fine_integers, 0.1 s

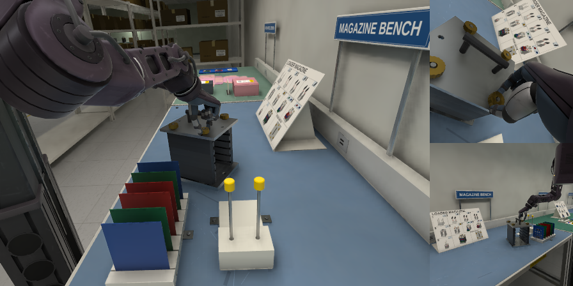R 331 -147 181, 1 0 -100, 94 35 1, 10, tips 12 24 104, 13 56 105, 5 37 52, -9 36 47, -18 35 43. Base. Camera 78 -677 415, 43 80 -43, 87 -49 -6
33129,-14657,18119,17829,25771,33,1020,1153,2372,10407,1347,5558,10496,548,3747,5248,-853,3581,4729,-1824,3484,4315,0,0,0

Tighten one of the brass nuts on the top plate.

33164,-14650,18018,18388,25378,48,0,2354,6072,8407,1988,2141,8606,546,3749,5240,-896,3532,4665,-1793,3486,4325,1,2,0
